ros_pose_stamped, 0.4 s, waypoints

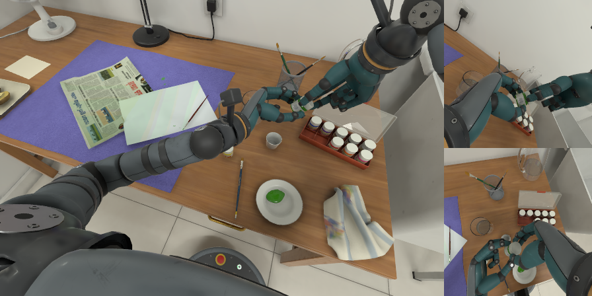R 472 -55 970, -20 57 -80, 67 -52 -54, 25, tips 15 26 125, 24 66 126, 6 65 126, -10 43 56, -22 42 51. L 467 -34 949, 32 -93 -16, -94 -33 1, 23, tips 15 -27 124, 24 -65 125, 5 -65 125, -10 -41 58, -21 -40 52. Camera 120 22 1280, 50 17 -85, 32 -95 0
right_pose: {position: {x: 0.4723, y: -0.0549, z: 0.9697}, orientation: {x: -0.871, y: -0.374, z: -0.020, w: 0.316}}
right_gripper: {position: 0.0248}
right_thumb: {thumb_x: 0.0148, thumb_y: 0.0256, thumb_z: 0.1247}
right_index: {index_x: 0.0239, index_y: 0.0656, index_z: 0.1256}
right_middle: {middle_x: 0.0063, middle_y: 0.0651, middle_z: 0.1258}
right_ring: {ring_x: -0.0099, ring_y: 0.0430, ring_z: 0.0561}
right_little: {little_x: -0.0216, little_y: 0.0418, little_z: 0.0510}
left_pose: {position: {x: 0.4666, y: -0.0343, z: 0.9487}, orientation: {x: 0.624, y: -0.439, z: 0.524, w: 0.379}}
left_gripper: {position: 0.0231}
left_thumb: {thumb_x: 0.0150, thumb_y: -0.0271, thumb_z: 0.1240}
left_index: {index_x: 0.0237, index_y: -0.0651, index_z: 0.1253}
left_middle: {middle_x: 0.0055, middle_y: -0.0652, middle_z: 0.1250}
left_ring: {ring_x: -0.0095, ring_y: -0.0405, ring_z: 0.0577}
left_little: {little_x: -0.0213, little_y: -0.0400, little_z: 0.0525}

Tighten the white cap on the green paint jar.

right_pose: {position: {x: 0.4723, y: -0.0550, z: 0.9698}, orientation: {x: -0.872, y: -0.374, z: -0.020, w: 0.316}}
right_gripper: {position: 0.0273}
right_thumb: {thumb_x: 0.0147, thumb_y: 0.0239, thumb_z: 0.1248}
right_index: {index_x: 0.0240, index_y: 0.0673, index_z: 0.1257}
right_middle: {middle_x: 0.0062, middle_y: 0.0667, middle_z: 0.1259}
right_ring: {ring_x: -0.0102, ring_y: 0.0425, ring_z: 0.0557}
right_little: {little_x: -0.0211, little_y: 0.0414, little_z: 0.0512}
left_pose: {position: {x: 0.4667, y: -0.0342, z: 0.9487}, orientation: {x: 0.624, y: -0.439, z: 0.524, w: 0.379}}
left_gripper: {position: 0.0081}
left_thumb: {thumb_x: 0.0165, thumb_y: -0.0456, thumb_z: 0.1188}
left_index: {index_x: 0.0228, index_y: -0.0555, index_z: 0.1230}
left_middle: {middle_x: 0.0058, middle_y: -0.0572, middle_z: 0.1220}
left_ring: {ring_x: -0.0105, ring_y: -0.0415, ring_z: 0.0568}
left_little: {little_x: -0.0212, little_y: -0.0405, little_z: 0.0519}
